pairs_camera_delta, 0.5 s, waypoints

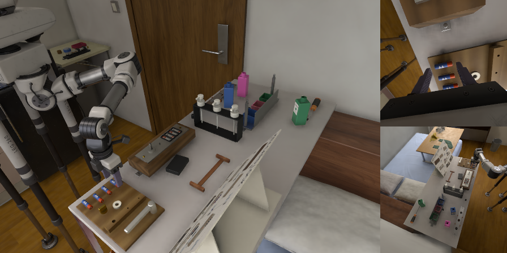R -273 185 878, 8 81 59, 79 31 -53, 60. Base. Camera 679, -7 -81 -59

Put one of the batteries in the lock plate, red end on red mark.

position x=+3 y=+9 z=+8 rotation rx=-0.2 ry=-0.5 rz=-0.4 grip=-40 | base forward=+0 left=+0 turn_left=+0.0
